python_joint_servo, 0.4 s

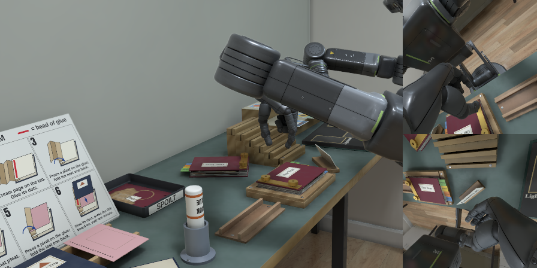R joints 101 62 -81 80 -44 111 -106, 417 -279 181, -69 71 -12, 17 0 -99, 26, tips 16 26 125, 21 67 126, 4 67 125, -12 68 121, -27 69 110. L joints 128 27 -108 92 147 -103 -118, 390 113 173, 0 0 -100, 100 -2 0, 20, tips 15 -23 124, 15 -72 125, 7 -43 74, -10 -40 66, -21 -39 59. Torso joints 177. Base. Camera -93 1082 495, 57 -78 -26, -82 -57 -6
right.servo_j([1.761, 1.074, -1.405, 1.398, -0.776, 1.943, -1.848])
right.gripper.move(0.026)
right.move_thumb(0.016, 0.026, 0.125)
right.move_index(0.021, 0.067, 0.126)
right.move_middle(0.004, 0.067, 0.125)
right.move_ring(-0.012, 0.068, 0.121)
right.move_little(-0.027, 0.069, 0.110)
left.servo_j([2.237, 0.464, -1.879, 1.612, 2.568, -1.804, -2.056])
left.gripper.move(0.020)
left.move_thumb(0.015, -0.023, 0.124)
left.move_index(0.015, -0.072, 0.125)
left.move_middle(0.007, -0.043, 0.074)
left.move_ring(-0.010, -0.040, 0.066)
left.move_little(-0.021, -0.039, 0.059)
torso.move(0.177)
base.move(0.000, 0.000, 0.000)

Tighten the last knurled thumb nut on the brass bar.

finish()
